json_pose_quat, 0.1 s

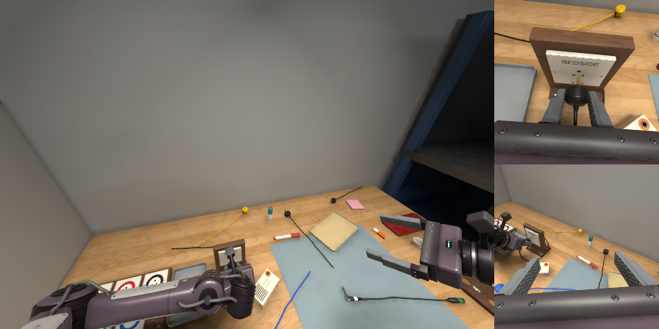R 457 -264 1177, 58 70 -41, 81 -56 18, 110. L 465 121 906, 65 29 -70, 40 -92 0, 33. Base. Camera 144 13 1526, 86 14 -49, 16 -99 0
{"right": {"position": [0.457, -0.264, 1.177], "rotation": [0.183, -0.721, -0.429, -0.512], "gripper": 0.110}, "left": {"position": [0.465, 0.121, 0.906], "rotation": [0.081, -0.903, -0.189, -0.377], "gripper": 0.033}, "base": [0.000, 0.000, 0.000]}

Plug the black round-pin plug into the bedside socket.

{"right": {"rotation": [0.182, -0.721, -0.430, -0.512]}, "left": {"position": [0.471, 0.123, 0.906], "rotation": [0.081, -0.903, -0.189, -0.378], "gripper": 0.000}}
